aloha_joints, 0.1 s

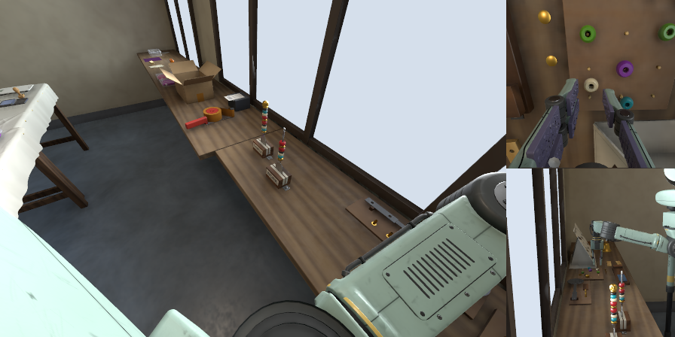R joints 26 105 94 92 75 85 6, 394 -520 845, 0 0 -100, 84 -54 0, 29. Torso joints 601. Base. Camera 228 41 1336, 64 36 -68, 49 -87 0
[0.450, 1.837, 1.649, 1.606, 1.306, 1.488, 0.102, 0.25, 0.601, 0.000, 0.000, 0.000]

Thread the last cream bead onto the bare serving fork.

[0.449, 1.827, 1.659, 1.607, 1.316, 1.476, 0.103, 0.25, 0.601, 0.000, 0.000, 0.000]
